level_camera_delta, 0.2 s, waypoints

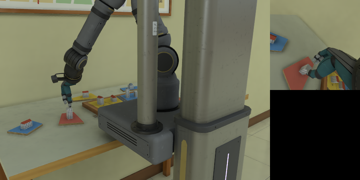R -268 304 911, 0 100 1, -51 0 86, 31, tips 13 18 105, 18 61 106, 3 61 105. Base. Camera 378, 0 27 96, 100 0 0

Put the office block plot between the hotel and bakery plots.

R501507500500500500499t500500500i500499500m500500500 B500500500
